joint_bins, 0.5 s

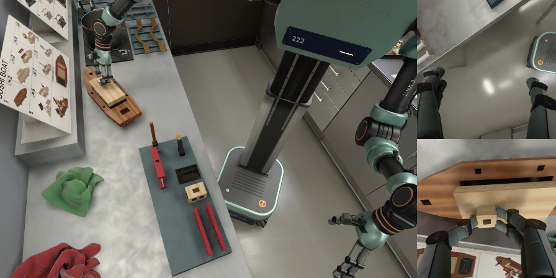R joints -51 75 48 147 -33 -144, 184 -808 116, 31 -14 -94, 45 89 1, 24, tips 0 -20 145, 12 21 146, -12 21 147. L joints 20 3 99 16 -104 10, 558 202 235, 25 -21 -94, -97 -11 -23, 126, tips 0 75 145, 12 -74 147, -12 -74 147. Torso joints 931. Base. Camera 826 -125 926, -54 -14 -83, -35 93 8

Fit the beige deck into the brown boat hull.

157 113 113 95 117 133 18 128 128 128 128 128 128 128 128 128 128 128 128 128 128 128 255 128 128 128 128 128 128 128 128 128 128 128 128 128
